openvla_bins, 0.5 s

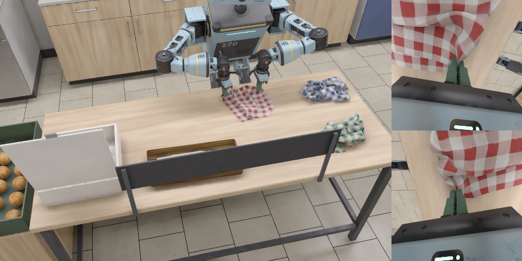R 166 -206 2094, 10 68 72, 41 63 -66, 3. L 360 -241 2119, -3 71 70, -19 -69 69, 4. Base. Camera 1386, -3 -70 -71

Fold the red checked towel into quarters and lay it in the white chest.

126 111 74 113 134 141 0 147 109 75 116 137 120 12 128 128 128
